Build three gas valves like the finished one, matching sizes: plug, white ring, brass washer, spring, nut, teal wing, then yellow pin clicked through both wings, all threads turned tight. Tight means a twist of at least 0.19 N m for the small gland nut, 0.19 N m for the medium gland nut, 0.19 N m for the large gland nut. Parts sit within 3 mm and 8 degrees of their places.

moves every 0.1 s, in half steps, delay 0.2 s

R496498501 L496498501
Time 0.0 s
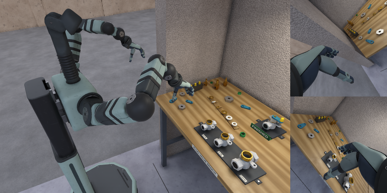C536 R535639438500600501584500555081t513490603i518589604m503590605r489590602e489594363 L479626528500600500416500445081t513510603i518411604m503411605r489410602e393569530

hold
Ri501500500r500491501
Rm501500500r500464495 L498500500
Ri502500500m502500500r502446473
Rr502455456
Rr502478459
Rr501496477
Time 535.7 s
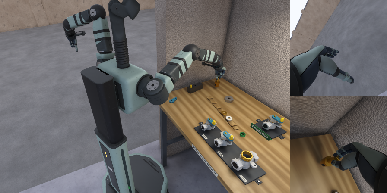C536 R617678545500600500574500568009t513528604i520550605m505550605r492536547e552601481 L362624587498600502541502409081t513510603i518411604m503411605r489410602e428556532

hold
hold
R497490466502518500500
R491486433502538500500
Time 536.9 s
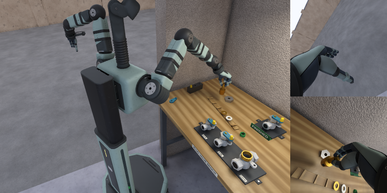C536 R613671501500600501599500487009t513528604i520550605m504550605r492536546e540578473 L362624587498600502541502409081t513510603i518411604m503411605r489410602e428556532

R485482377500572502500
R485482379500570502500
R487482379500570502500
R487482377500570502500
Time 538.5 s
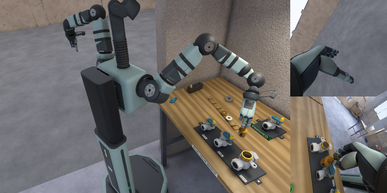C536 R602659395499600502435501424009t512529604i520550605m504550605r492536546e559578436 L362624586498600502541503409081t513510603i518411604m503411605r489410602e428556532

R491496429500542500500
R492502447498530500500
R493510471498516500500t499514495
R494518489500508500500
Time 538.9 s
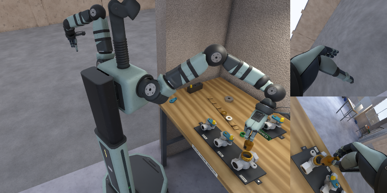C536 R601659382499600502418501443009t512529604i520550605m504550605r492536546e566586428 L363624586498600502541503409081t513510603i518411604m503411605r489410602e428556532

hold
R496502501
hold
hold
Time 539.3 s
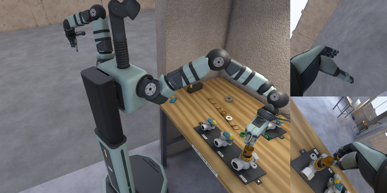C536 R601662380499600502416500446009t512529604i520550605m504550606r492536546e567588426 L363624586498600502541503409081t513510603i518411604m503411605r489410602e429556532

R498496500
hold
hold
hold
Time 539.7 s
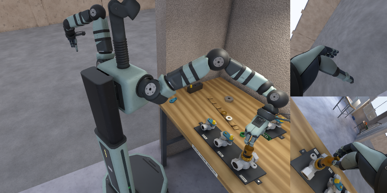C536 R601662380499600502416500446009t512529604i520550605m504550606r492536546e567588426 L363624586498600502541503409081t513510603i518411604m503411605r489410602e429556532

hold
hold
hold
hold
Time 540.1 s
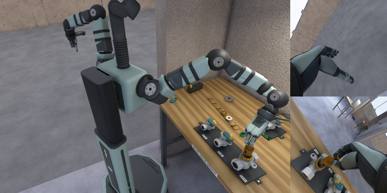C536 R601662380499600502416500446009t512529604i520550605m504550606r492536546e567588426 L363624586498600502541503409081t513510603i518411604m503411605r489410602e429556532

R494496503
hold
hold
hold
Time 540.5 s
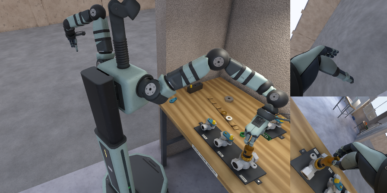C536 R601662381499600502416500446009t512529604i520550605m504550606r492536546e566587426 L363624586498600502541503409081t513510603i518411604m503411605r489410602e429556532

R498504500
R500512502
R500514502
R500514500
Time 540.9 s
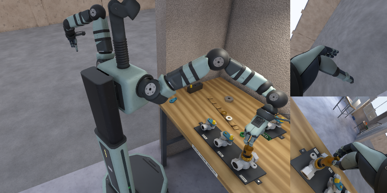C536 R601664381499600502416500446009t512529604i520550605m504550606r492536546e567588426 L363624586498600502541503409081t513510603i518411604m503411605r489410602e429556532

R498508500
Rt501514495m500491495
hold
hold
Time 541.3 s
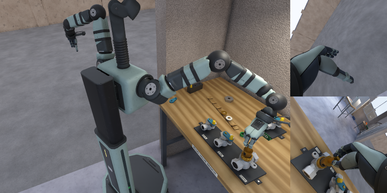C536 R601666381499600502416501446009t512529604i520550605m504550605r492536546e568589425 L363624586498600502541503409081t513510603i518411604m503411605r489410602e429556532

hold
R498504498
R500510498
hold
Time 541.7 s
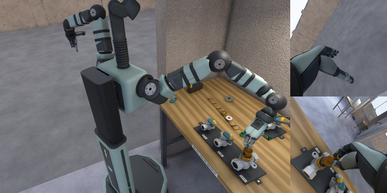C536 R601667381499600502416501446009t512529604i520550605m505550605r492536546e568589425 L363624586498600502541503409081t513510603i518411604m503411605r489410602e429556532

R498500498
hold
hold
hold
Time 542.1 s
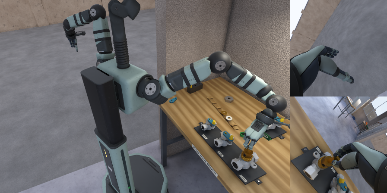C536 R601668380499600502416501446009t512529604i520550605m505550605r492536546e568590424 L363624586498600502541503409081t513510603i518411604m503411605r489410602e429556532

R496500501 L496506501
R496514501e499516504 L496518501e500518500
R498532500e499534506 L498536500e502536500
R498542500e501546504 L498548500e502546500
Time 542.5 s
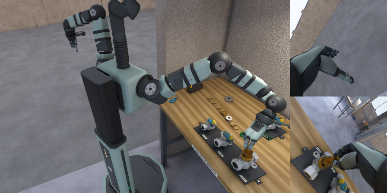C536 R601670380500600502416501446009t512529604i520550605m505550605r492536546e568591424 L362626586498600502541503409081t513510603i518411604m503411605r489410602e428558532

R498542500e500544500 L498548500e500544502
R496538501e500542500 L496542499e500542500
R496522501e499532504 L496528499e502534498
hold
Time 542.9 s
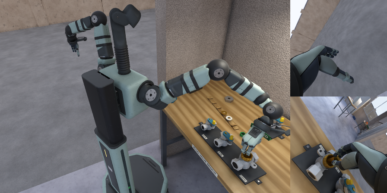C536 R601680381499600502416501446009t512529604i520550605m505550605r492536546e568601424 L363636586498600502541503409081t513510603i518411604m503411605r489410602e428567532

hold
hold
R496498499 L496502501
hold
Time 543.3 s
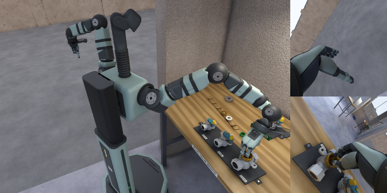C536 R601680381499600502416501446009t512528604i520550605m505550605r492536546e568603425 L363637586498600502541503409081t513510603i518411604m503411605r489410602e428569532

R496500501t501509498i499496499m500495498
Rt500502500i500499500m500499500
Rt500499500i500501500m500501500
R498498498
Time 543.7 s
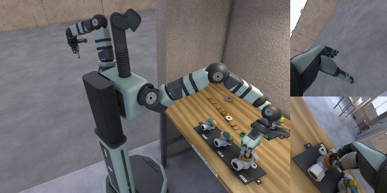C536 R601681381500600502416501446010t512527604i520550605m505550605r492536546e568603424 L363637586498600502541503409081t513510603i518411604m503411605r489410602e428569532

Ri500502500m500501500
Rt500500499m500501500
Rt500497500i500504500m500505500
Rt500492500i500508500m500508500r500499504
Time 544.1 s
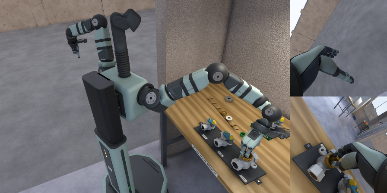C536 R601681381499600502416501446013t512526604i521552605m505552605r492536546e568603424 L363637586498600502541503409081t513510603i518411604m503411605r489410602e429569532

Rt501492500
Rt501492500i500509501m501506500r500500505
Rt501492500i499507501m501504500r500499505
Rt500496500i499502500m501503500
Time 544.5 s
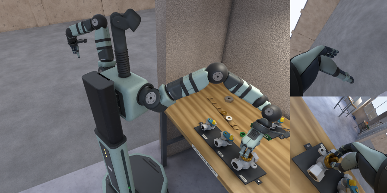C536 R601680380499600502416501446027t512519604i521559605m505559605r492535550e568603424 L362637586498600502541503409081t513510603i518411604m503411605r489410602e429569532

R498500500t500501500i500499500r500499503
Rt500503500r500499502
Rm500502501
Ri500499500
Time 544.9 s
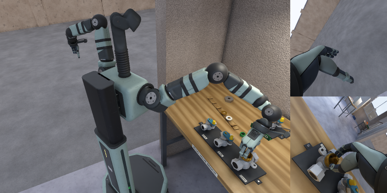C536 R601680381499600502416501446031t513517604i520561605m506560605r492534555e568603425 L362637587498600502541503409081t513510603i518411604m503411605r489410602e429569532

hold
R498496498 L498496498
R498484498m500501501e500486500 L498486498e500484502
R498468498e500468500 L498468498e500466502
R498454500m500498500e500456502 L496456501e500456500
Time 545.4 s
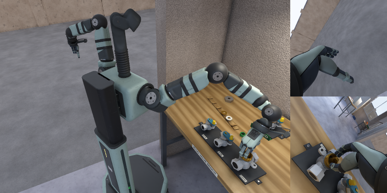C536 R601678381499600502416500446030t513518604i520560605m506562606r492534555e568602425 L363635586498600502541503409081t513510603i518411604m503411605r489410602e429568532

R498452500e501456504 L496454501e502456498
R498454500e500458502 L498456500e502458500
R498468498e502466498 L498468498e501462504
R498486498
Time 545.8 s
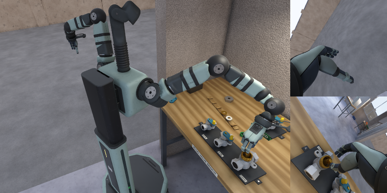C536 R601669381500600502416501446029t513518604i520560605m506560606r492534555e568592425 L362625587498600502541503409081t513510603i518411604m503411605r489410602e429559531

hold
hold
L498498500
hold
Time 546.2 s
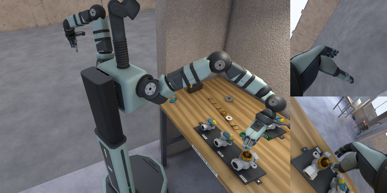C536 R601668381499600502416501446029t513518604i520560605m506560606r492534555e568590424 L362624586498600502541503409081t513510603i518411604m503411605r489410602e428556532

R499496504500496500500
R501492522500488500500
R503492546500476500500t500498500i500503500m500503499
R506502578500458498500t500494500i500506500m500506499
R508514602500444498500t500493500i500508500m500508500
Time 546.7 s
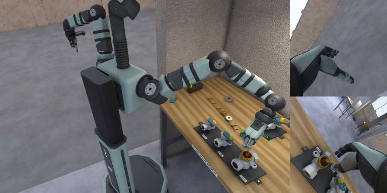C536 R602667385499600502421500439029t513518604i520560605m506560605r492534555e566587428 L362624586498600502541503409081t513510603i518411604m503411605r489410602e429556532

R510522614500440498500
R510526616500438498500
R512528614500438498500
R514528613500438498500
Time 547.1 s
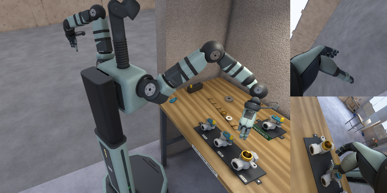C536 R604671406500600501449501414043t513512604i520567605m506568605r492534555e562581438 L362624587498600502541503409081t513510603i518411604m503411605r489410602e429556532

R514530613500440500500
R512532612500440500500
R512534612500440498500
R513536609500440498500
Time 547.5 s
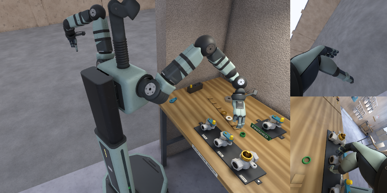C536 R607678430499600501491501400044t513511604i520568605m506568605r492534555e558581452 L362624587498600502541503409081t513510603i518411604m503411605r489410602e428556532

R512536599500446498500
R511534583500454498500
R508532564500464500500
R507530543500476500500
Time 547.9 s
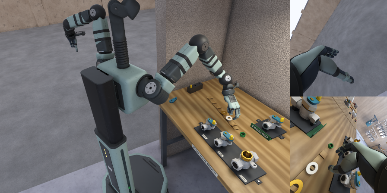C536 R609686453500600500533500406044t513511604i520568605m506568605r492534555e555586465 L362624587498600502541502409081t513510603i518411604m503411605r489410602e428556532

R503526522500488500500
R501522504
R499514496
hold
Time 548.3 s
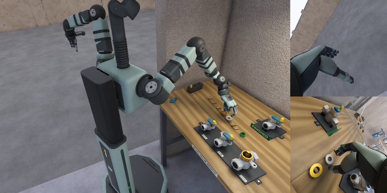C536 R610693462500600500547500412044t513511604i520568605m506568605r492534555e556591469 L362624587498600502541502409081t513510603i518411604m503411605r489410602e428556532

hold
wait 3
R501500496
hold
hold
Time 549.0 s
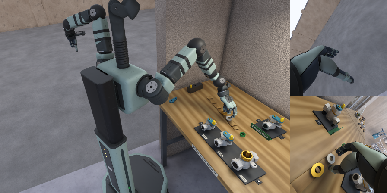C536 R610694461500600500547500411044t513511604i520568605m506568605r492534555e556591469 L362624587498600502541502409081t513510603i518411604m503411605r489410602e428556532

R500498498
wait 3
R505508491
R508518487502498500500
R506524487
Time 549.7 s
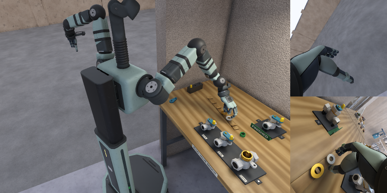C536 R610694461500600500547500411044t513511604i520568605m506568605r492534555e556591469 L362624587498600502541502409081t513510603i518411604m503411605r489410602e428556532

R501526494
R500528498
R500526498
R500516498
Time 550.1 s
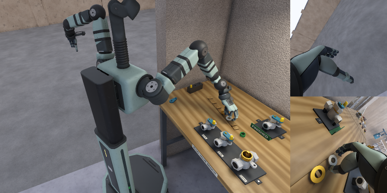C536 R611700459500600501547501412044t513511604i520568605m506568605r492534555e559595469 L362624587498600502541503409081t513510603i518411604m503411605r489410602e428556532

hold
R498504500500500500500
hold
R500502498t500502500i500498500m500498500
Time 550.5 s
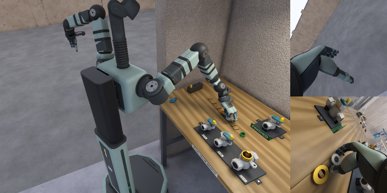C536 R611701459500600501547500412044t513511604i520568605m506568605r492534555e559597469 L362624587498600502541502409081t513510603i518411604m503411605r489410602e428556532

R500498498t500505500i500495500m500495500
R500492498
Rt500505500i500495500m500495500
Rt500503500i500495500m500495500
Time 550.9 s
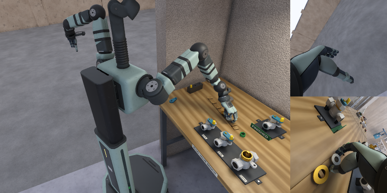C536 R611701459500600500547500412036t513515604i520564605m505564605r492534555e559596469 L362624587498600502541502409081t513510603i518411604m503411605r489410602e428556532

R498498498t500503500
Rt500499500i499500500m500499500
Rt500504500i499499500m500499500r500500499
R500498498t500508499i499497499m500497499r500500497
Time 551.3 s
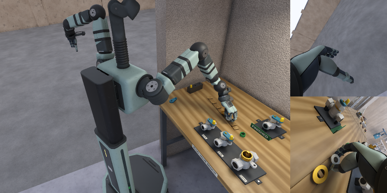C536 R611700459500600500547500412032t513516604i520560605m505561605r492534555e559596469 L362624587498600502541502409081t513510603i518411604m503411605r489410602e428556532

R500494498
R500490498t500508499i500496500m500495499
R498480498i500496500r500500498
R497472496r500500498
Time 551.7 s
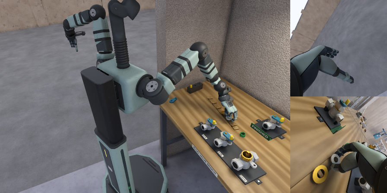C536 R611699459500600500547500412030t513518604i519560605m506561605r492534552e559595469 L362624587498600502541502409081t513510603i518411604m503411605r489410602e428556532

R499468496t501508499i500496499r500500498
R500470498r500500498
R500480498
R498492498r500501498
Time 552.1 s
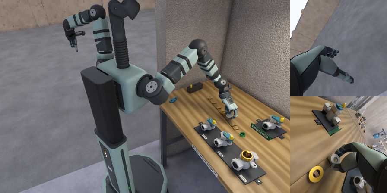C536 R611693459500600500547500412029t513518605i520559605m506561605r492534550e557591468 L362624587498600502541502409081t513510603i518411604m503411605r489410602e428556532

R500498498
hold
R499496494
R497484478500498500500r500501499
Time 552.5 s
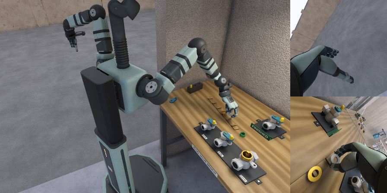C536 R611692459500600500547500412029t513518605i520559605m506561605r492535548e556590467 L362624587498600502541502409081t513510603i518411604m503411605r489410602e428556532

R493472459502494500500
R488464427502488500500
R486464399500484500500
R484466385500482500500
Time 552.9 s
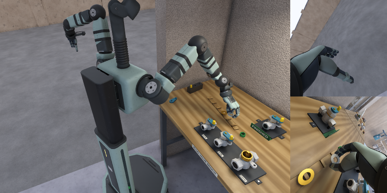C536 R610686448501600501553500415029t513518605i520559605m506561605r492536547e555583461 L362624587498600502541502409081t513510603i518411604m503411605r489410602e428556532

R484468385502482502500
R484470385502482502500e487458421
R484472385500482500500
R484472383500482500500
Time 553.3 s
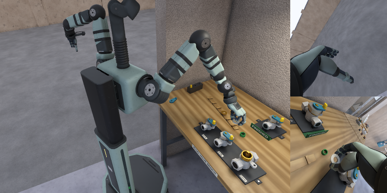C536 R608680427500600502562501422029t513518605i520559605m506561605r492536547e553573445 L362624586498600502541503409081t513510603i518411604m503411605r489410602e428556532

R484474383500482500500
R484478383500482500500e476482439
R482480385500482500500e486490474
R486482399500484500500e496498488
